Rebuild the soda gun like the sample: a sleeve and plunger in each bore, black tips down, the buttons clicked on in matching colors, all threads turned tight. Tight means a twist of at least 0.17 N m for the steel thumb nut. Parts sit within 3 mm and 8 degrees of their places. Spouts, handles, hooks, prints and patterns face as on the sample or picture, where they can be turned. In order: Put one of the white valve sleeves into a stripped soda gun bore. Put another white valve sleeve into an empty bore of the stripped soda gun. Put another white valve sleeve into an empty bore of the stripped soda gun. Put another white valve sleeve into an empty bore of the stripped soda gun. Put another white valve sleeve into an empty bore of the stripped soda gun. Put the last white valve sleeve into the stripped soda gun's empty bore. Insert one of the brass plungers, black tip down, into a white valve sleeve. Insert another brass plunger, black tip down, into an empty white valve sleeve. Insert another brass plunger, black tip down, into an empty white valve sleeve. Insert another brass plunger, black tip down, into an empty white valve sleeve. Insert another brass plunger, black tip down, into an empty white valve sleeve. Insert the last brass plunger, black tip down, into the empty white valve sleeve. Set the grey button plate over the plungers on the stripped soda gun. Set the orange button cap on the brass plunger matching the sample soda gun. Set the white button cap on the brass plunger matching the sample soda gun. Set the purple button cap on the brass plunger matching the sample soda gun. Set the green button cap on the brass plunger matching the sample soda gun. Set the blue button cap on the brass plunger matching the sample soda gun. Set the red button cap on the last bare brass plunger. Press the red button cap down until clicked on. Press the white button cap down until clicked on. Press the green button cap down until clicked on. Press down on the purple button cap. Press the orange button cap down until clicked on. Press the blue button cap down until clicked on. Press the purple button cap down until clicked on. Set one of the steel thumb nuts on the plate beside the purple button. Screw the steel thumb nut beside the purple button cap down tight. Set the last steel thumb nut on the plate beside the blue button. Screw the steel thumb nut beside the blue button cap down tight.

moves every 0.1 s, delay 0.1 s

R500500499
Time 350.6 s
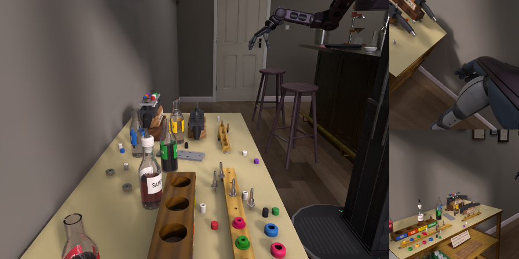C521 R587531646500600500400500500081t513490603i518589604m503590605r489590602l476588586e675496634

Rm500499500
Ri498500500m500484499r500491501l500498501
Ri496500500m500463488r500464495l502480506
Ri496500500m501453468r502447473l505455497
Ri497500500m502466463r502458456l506449473
Rr502481463l503469461
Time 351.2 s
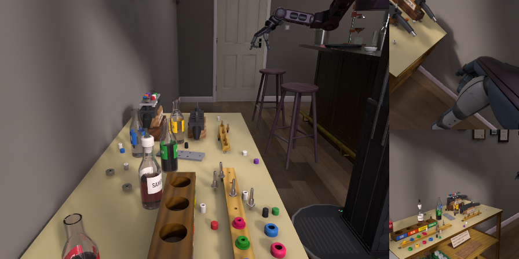C521 R587531646500600500400500500062t513490603i514589604m504540576r491536576l481542582e675496634

Rl502491469
Rm500499495l500500489
Rm500500496r500501496l501500496
R499499498r500500498
R497500496499500500500
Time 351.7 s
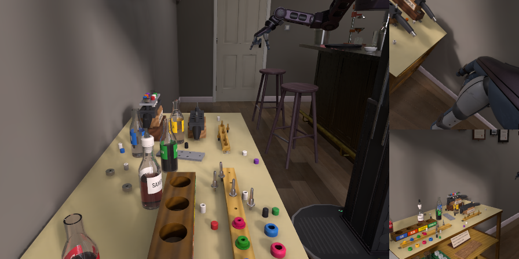C521 R587531646500600500400500500061t513489603i513589604m505537563r491533556l482532551e675496634

R494502493498500500500r500500499
R490504490497500499500
R486505486495501499500
R482506483494501499500e483500500
R479507480493501499500e480499501
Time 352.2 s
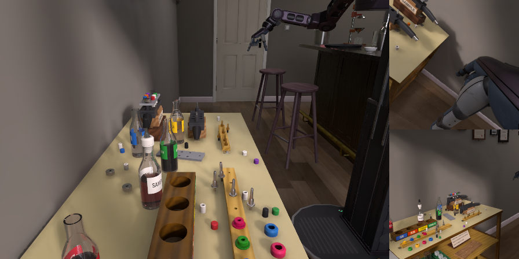C521 R581533640501600492400501501061t513489603i513589604m505537563r492533556l482532551e669497634

R476506478493501498500e477498501
R475505476492501498500e474498500
R473504476492502497500e472496499
R473503477493503497500e470494499
R472501479494503496500e469490500
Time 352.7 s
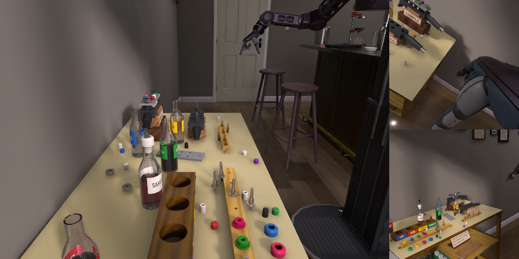C521 R567536628506598479400507503061t513489603i513589604m505537563r492533556l482532551e655495634

R473500482496504495500e469487500
R474498486497506495500e469484500
R475496491498507496500e471482500
R477493498499508496500e472478501
R478490505501510496500e474475501
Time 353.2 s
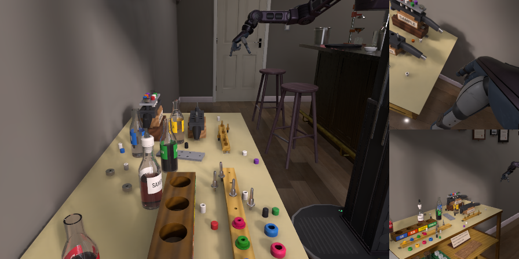C521 R554535622512595472402516514061t513489603i513589604m505537563r492533556l482532551e639486634

R480487513503512496500e477473501
R483485520504514497500e481472502
R486481527504515498500e484471502
R489478533505516499500e487471502
R492476537506517500500e490471502
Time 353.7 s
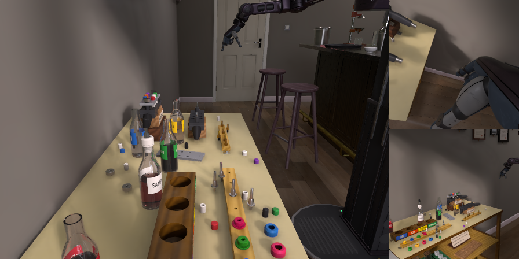C521 R544526635510596475410520539061t513489603i513589604m505537563r492533556l482532551e628471634

R494473541506518501500e493471502
R498471542506518503500e496473503
R501470543506517503500e498475503
R504470543505517503500e499477502
R506471541505516504500e503479502
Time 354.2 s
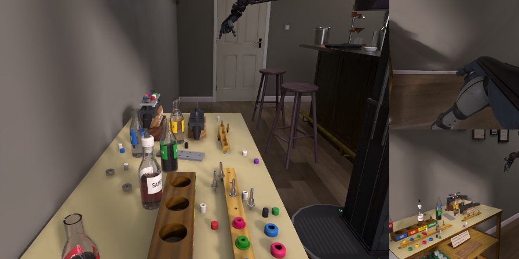C521 R543512658499599483427511568061t513489603i513589604m505537563r492533556l482532551e626457636

R508473537505515504500e503482503
R509475533504513504500e503486501
R509478528503511504500e502489502
R509481522503509503500e502490502
R508485517502507502500e502493501
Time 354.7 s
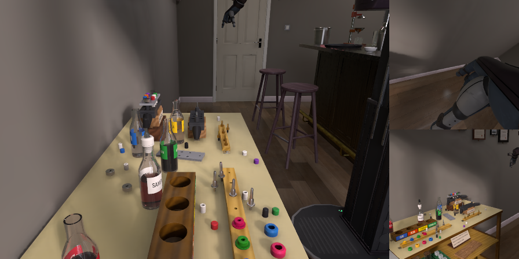C521 R546499676489599490444502583061t513489603i513589604m505537563r492533556l482532551e628449637

R506490510501505502500e501495501
R503495504
R501498500
R501499498501500500500
R501499498
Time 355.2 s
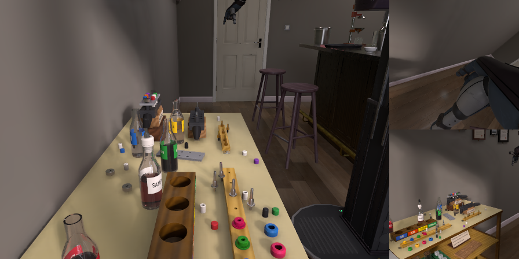C521 R547497679487599492448500585061t513489603i513589604m505537563r492533556l482532551e629447637

hold
B500500501
B502499506
B505498514
B507496523
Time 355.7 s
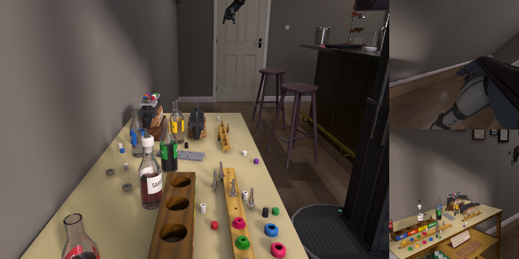C521 R544496677487599492446500584061t513489603i513589604m505537563r492533556l482532551e626447637

B510495531
B513494539
B515493546
B516492553
B519491559
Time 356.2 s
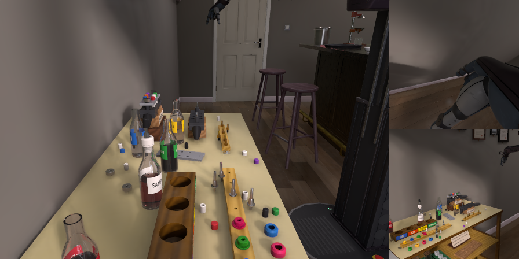C521 R515497656489599490434500575061t513489603i513589604m505537563r492533556l482532551e603447629

B521490565
B522489569
B524489575
B526488578
B526488580
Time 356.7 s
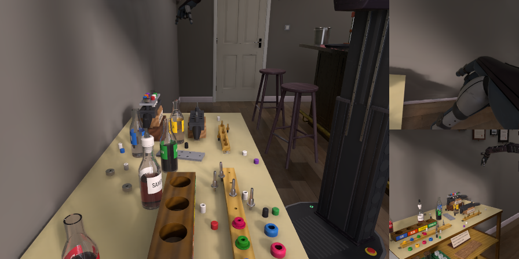C521 R475497611492599487416500554061t513489603i513589604m505537563r492533556l482532551e566447608

B526488580
B526489581
B527488583
B526488580
B526488579
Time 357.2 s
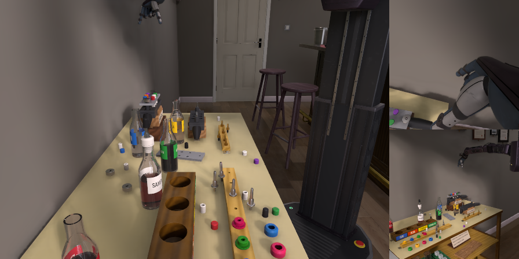C521 R445497548496599486403500526061t513489603i513589604m505537563r492533556l482532551e533447573

B525489577
B523490572
B522490569
B520490563
B518491557
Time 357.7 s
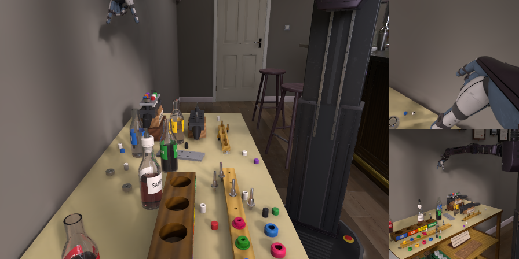C521 R436497487500599485400500499061t513489603i513589604m505537563r492533556l482532551e514447536

B516493550
B514494543
B511494535
B508495528
B506497520
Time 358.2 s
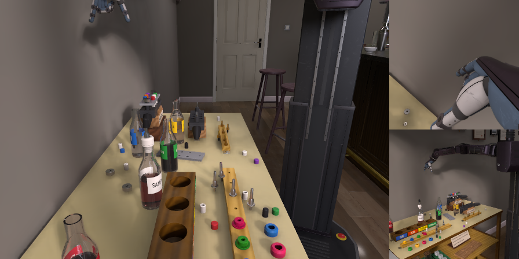C521 R439497452502599486401500484061t513489603i513589604m505537563r492533556l482532551e508447513

B504498511
hold
hold
hold
hold
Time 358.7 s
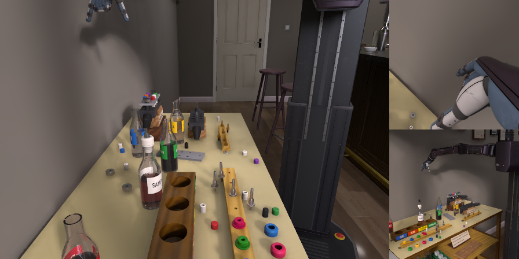C521 R439497449503599485402500482061t513489603i513589604m505537563r492533556l482532551e507447510

hold
hold
R502501500
R502503501e500504499
R502506501e500508499
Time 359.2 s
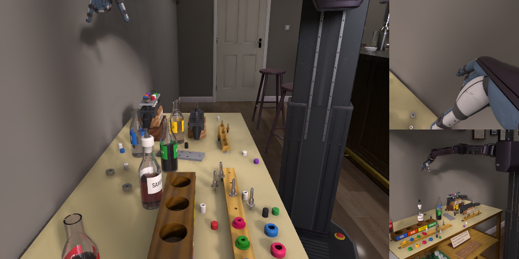C521 R439498449503599485402500482061t513489603i513589604m505537563r492533556l482532551e508448509

R502509501e500512500
R502513501e500515500
R502517501e500519500
R502519500e500521499
R502521500e500523499
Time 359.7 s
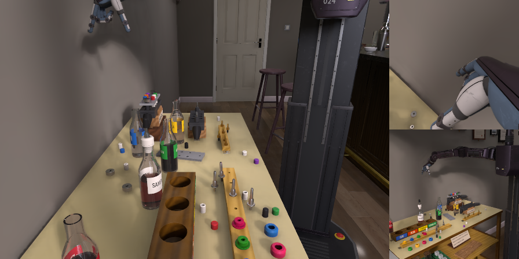C521 R439506449503599485402500482061t513489603i513589604m505537563r492533556l482532551e508456510

R502524500e500525499
R502527501e500526499
R502527501e500526499
R502523501e500524499
R502521500e500523499
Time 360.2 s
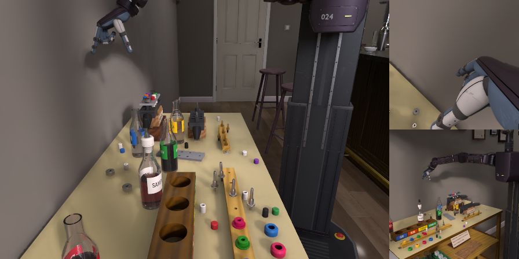C521 R439520449503599486402500482061t513489603i513589604m505537563r492533556l482532551e507469509

R502521500e500523499
R502521500e500523499
R502521501e500523500
R502521501e500523500
R501522501e500524499
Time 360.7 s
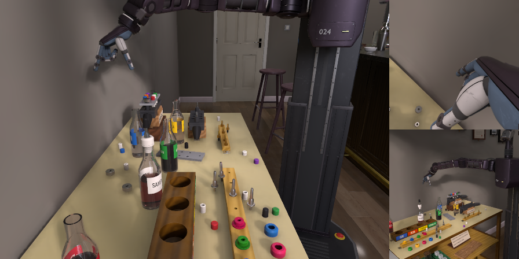C521 R439532449503599485402500482061t513489603i513589604m505537563r492533556l482532551e507482510

R501520500e500523498
R502521500e500522499
R502519501e500520500
R502518501e500519500
R502518501e500520500
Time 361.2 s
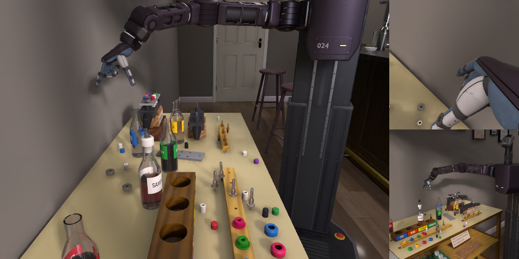C521 R439543449503599485402500482061t513489603i513589604m505537563r492533556l482532551e507493509

R502519500e500521499
R502519500e500521499
R502519500e500521499
R502520501e500522500
R502522501e500524500
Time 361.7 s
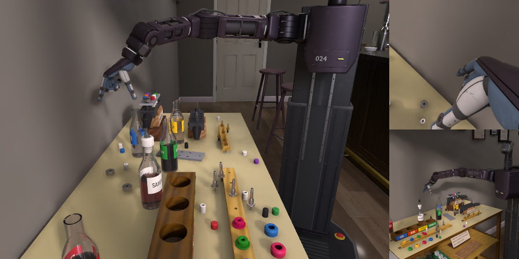C521 R439554449503599486402500482061t513489603i513589604m505537563r492533556l482532551e507504509

R501522500e501525500
R501522500e500524498
R502522500e500523499
R502521501e500523500
R502522501e500524500
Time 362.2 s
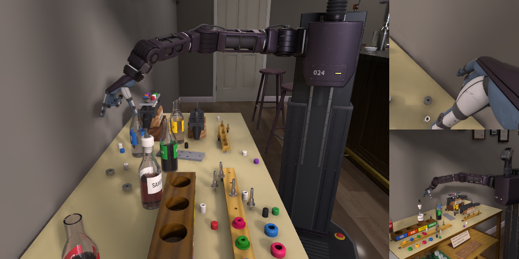C521 R439566449503599486402500482061t513489603i513589604m505537563r492533556l482532551e507516509

R501523501e500524499
R501523500e501524499
R502522500e500523499
R502521500e500523500
R502518501e500521500
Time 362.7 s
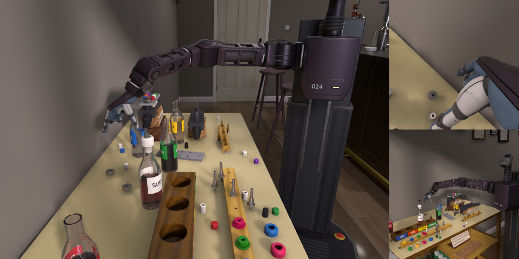C521 R439579449503599485402500482061t513489603i513589604m505537563r492533556l482532551e507529509

R501520501e500521499
R501520501e500521499
R502519500e500521499
R502519500e500522500
R502517500e500522500
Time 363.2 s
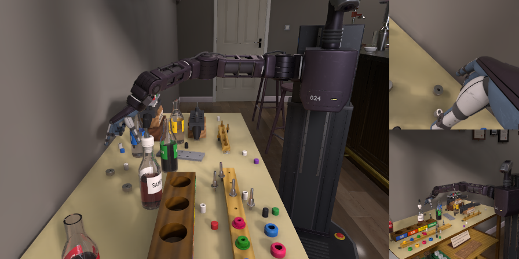C521 R439590449503599485402500482061t513489603i513589604m505537563r492533556l482532551e507540509

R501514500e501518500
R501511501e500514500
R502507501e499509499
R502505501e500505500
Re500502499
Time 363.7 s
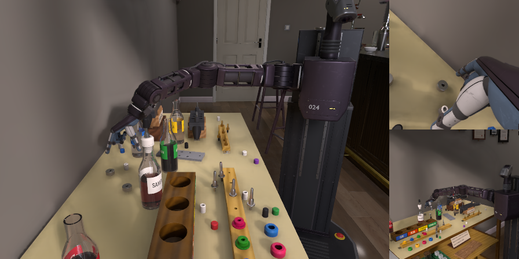C521 R439595449503599485402500482061t513489603i513589604m505537563r492533556l482532551e508546510

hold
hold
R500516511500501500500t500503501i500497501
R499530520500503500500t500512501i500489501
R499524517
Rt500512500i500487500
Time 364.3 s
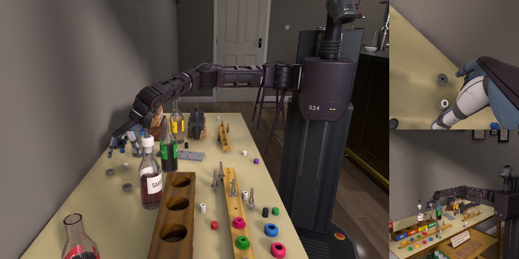C521 R439603454502599486401500485049t513497605i513581605m505537563r492533556l482532551e507549514

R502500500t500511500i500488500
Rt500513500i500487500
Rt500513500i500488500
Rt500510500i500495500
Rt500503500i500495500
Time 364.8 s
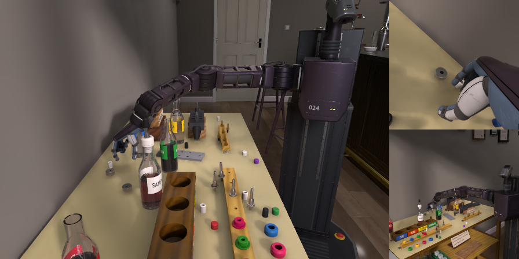C521 R439604454502599485401500485022t513515605i513562605m505537563r492533556l482532551e507549514

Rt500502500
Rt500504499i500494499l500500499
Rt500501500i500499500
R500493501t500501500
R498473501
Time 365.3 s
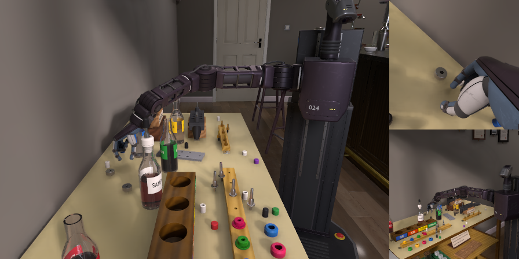C521 R439604454502599485401500485015t513520604i513558605m505537562r492533555l482532550e507549514

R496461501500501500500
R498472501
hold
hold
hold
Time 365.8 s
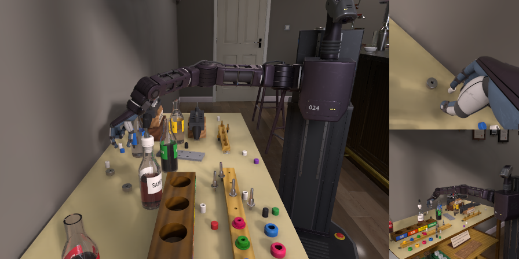C521 R437593454502599485401500485016t513520604i513559605m505537562r492533555l482532550e507545513

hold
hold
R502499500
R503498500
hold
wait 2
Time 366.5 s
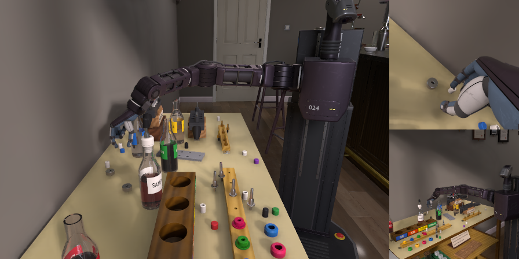C521 R437592454502599485401500485016t513520604i513559605m505537562r492533555l482532550e507545514

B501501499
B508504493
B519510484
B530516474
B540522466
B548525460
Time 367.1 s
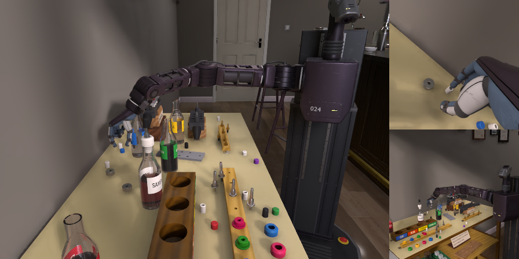C521 R435592455501599485400500491016t513520604i513559605m505537562r492533555l482532550e508545509

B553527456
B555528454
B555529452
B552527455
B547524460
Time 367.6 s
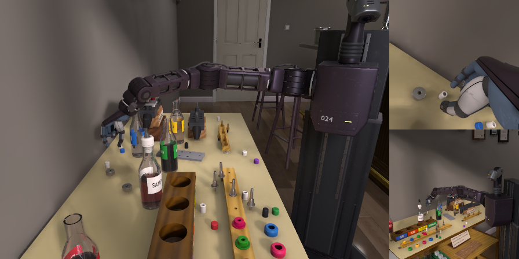C521 R428592456499599485400500508016t513520604i513559605m505537562r492533555l482532550e510545497

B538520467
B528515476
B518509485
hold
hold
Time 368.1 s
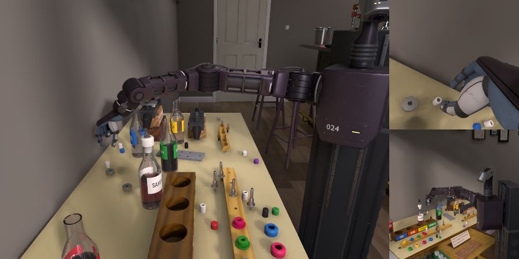C521 R424592457497599486402500518016t513520604i513559605m505537562r492533555l482532550e509545491

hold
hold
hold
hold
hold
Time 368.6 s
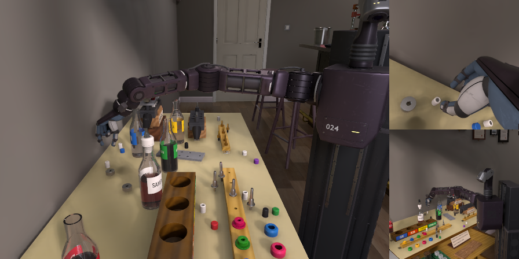C521 R424592457497599485402500518016t513520604i513559605m505537562r492533555l482532550e509545491

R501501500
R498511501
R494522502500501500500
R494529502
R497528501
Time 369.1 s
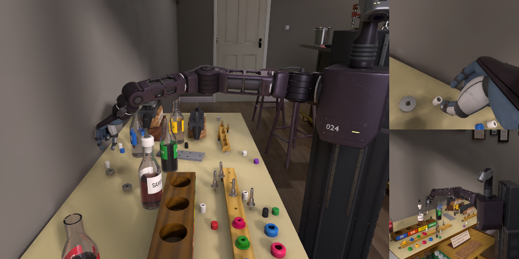C521 R422599458498599485402500519016t513520604i513559605m505537562r492533555l482532550e508549488

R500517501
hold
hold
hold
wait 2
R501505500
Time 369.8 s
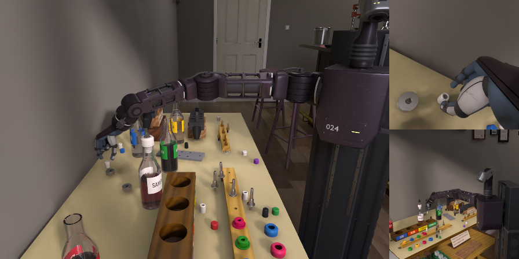C521 R422605458497599485402500519016t513520604i513559605m505537562r492533555l482532550e508551486

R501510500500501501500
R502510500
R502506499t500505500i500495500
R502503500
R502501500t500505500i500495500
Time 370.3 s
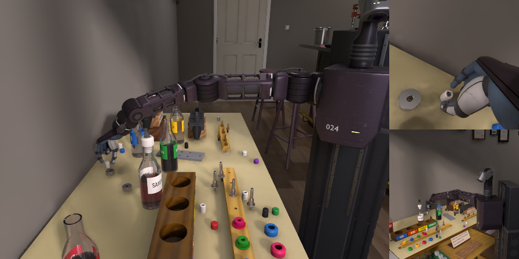C521 R421609458497599485402499520012t513522605i513557605m505537562r492533555l482532550e508553486

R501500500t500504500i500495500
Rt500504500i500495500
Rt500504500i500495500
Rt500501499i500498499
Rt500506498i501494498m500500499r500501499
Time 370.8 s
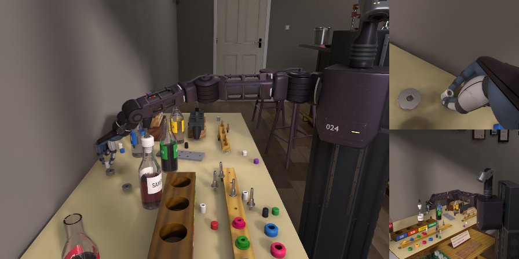C521 R421610458497599485402500520005t513526605i513551606m505537562r492533555l482532550e508553485

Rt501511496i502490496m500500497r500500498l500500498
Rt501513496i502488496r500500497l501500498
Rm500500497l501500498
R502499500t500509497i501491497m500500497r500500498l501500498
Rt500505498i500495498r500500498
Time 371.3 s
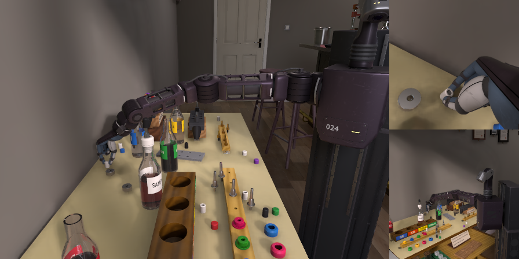C521 R421610458497599485402500520003t513528604i513550605m505537559r492533553l483532547e508553486

Rt501504499i501496499m500500497r500500498l500500498
Rr500501498l500501499
hold
Rt500505499
R502498500
R502493500
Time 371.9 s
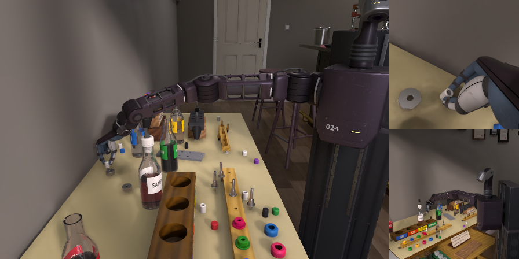C521 R421610458497599485402500520004t513527604i514550605m505537556r492534550l482533545e508553486

R502487499
R504480493500499500500
R507473487500498500500
R510464479500497500500
R512455474500496500500e501479499
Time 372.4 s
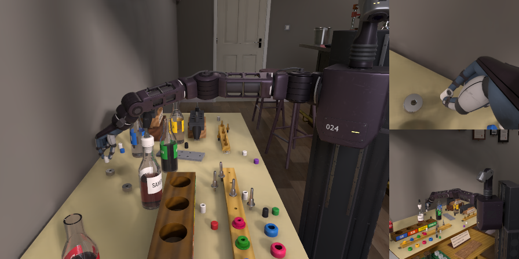C521 R423600455497599485402500518004t513527604i514550605m505537556r492534550l482533545e508548488

R513451472500496500500e501476495
R513450471500496500500
R513451471500496500500
R513451470500496500500
R513451471500496500500
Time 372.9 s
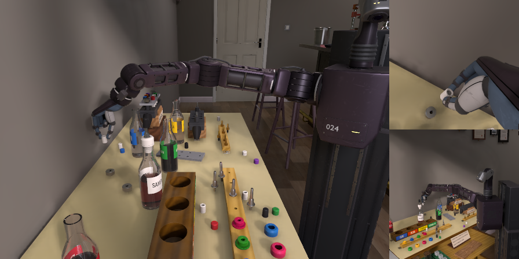C521 R429575439498599485401499511004t513527604i514550605m505537556r492534550l482533545e509537483

R513453473500496500500t502505499r500501500
R511461478500497500500
R507474485500498500500
R504487493
R502496498
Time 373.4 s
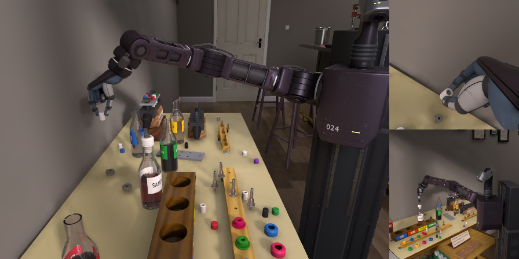C521 R434555428499599485400500505004t514527604i514550605m505537556r492535550l482533546e510529474

hold
hold
B499499501
B495498502
B490496504
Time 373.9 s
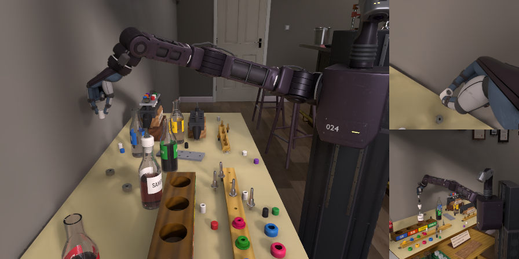C521 R434555428499599485400500505004t514527604i514550605m505537556r492535550l482533546e510529474

B485493507
B481491510
B476489512
B471487513
B466484516
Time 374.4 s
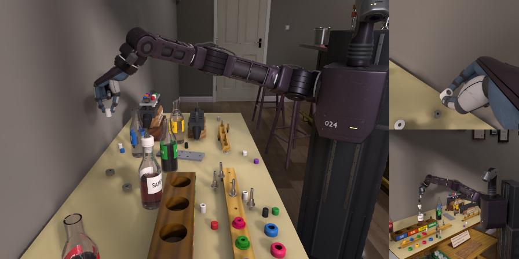C521 R439555433499599485400500501004t514527604i514550605m505537556r492535550l482534546e513529483

B462482518
B459480520
B455478521
B451477524
Rt499505499 B448475525
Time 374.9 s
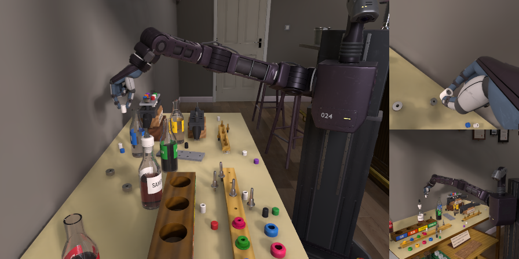C521 R447555444501599485400500493004t514527604i514550605m505537556r492535550l482533546e518529499

B445474526
B442472528
B440471529
B438469530
B436469531
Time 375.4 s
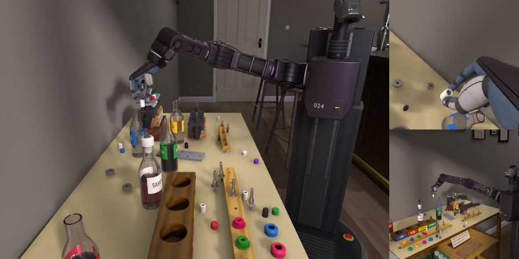C521 R458555459502599485402500482004t513527604i514550605m505537556r492535550l482533546e522529521

B435468531
B434468532
Rt502505498 B435468532
B434468532
B434468531
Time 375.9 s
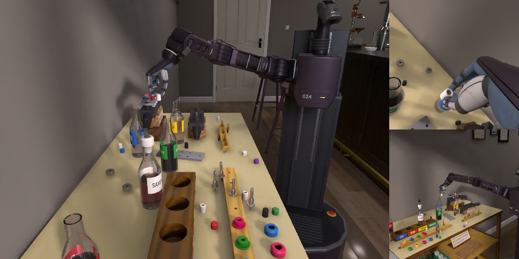C521 R468555478504599485404500471004t514527604i514551605m505537556r492535550l482533546e524529547

B434468531
B436469531
B436469531
B440471529
B441471528
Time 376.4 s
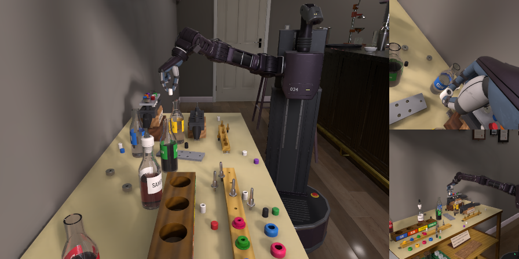C521 R475555498506599486408499460004t514527604i514551605m505537556r492535550l482533546e523529573

B443472528
Rt500504499 B446474527
B449475525
B453477522
B456479521
